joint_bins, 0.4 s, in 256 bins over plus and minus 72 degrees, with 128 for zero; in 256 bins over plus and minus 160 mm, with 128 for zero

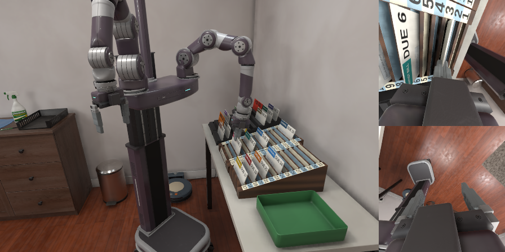R joints 55 0 28 124 0 28 -55, 215 -405 394, 0 0 -100, 0 -100 0, 94. L joints 17 56 34 91 30 9 -94, 336 254 116, -13 -13 -98, -71 -68 18, 2. Torso joints 953. Base. Camera 910 -799 671, -61 70 -37, 77 64 -5

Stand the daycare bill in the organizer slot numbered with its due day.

128 128 128 128 128 128 128 255 128 131 130 124 130 128 127 46 128 128 128 128
